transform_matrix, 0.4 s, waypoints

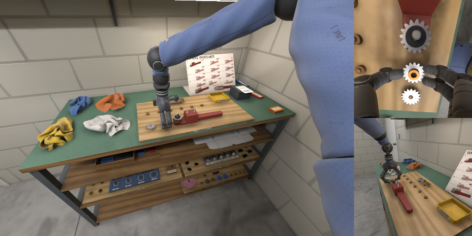R 738 -13 31, 0 0 -100, -99 -16 0, 41, tips 0 -32 159, 15 31 160, -15 32 160. Camera 143 -14 510, 79 -9 -60, -12 -99 0
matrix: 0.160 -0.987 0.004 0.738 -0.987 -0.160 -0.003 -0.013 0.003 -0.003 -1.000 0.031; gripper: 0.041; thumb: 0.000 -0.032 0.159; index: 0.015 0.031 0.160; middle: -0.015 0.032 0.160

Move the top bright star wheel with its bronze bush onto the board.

matrix: 0.160 -0.987 0.007 0.738 -0.987 -0.160 0.000 -0.012 0.001 -0.007 -1.000 0.016; gripper: 0.026; thumb: 0.000 -0.025 0.156; index: 0.015 0.025 0.158; middle: -0.015 0.026 0.158
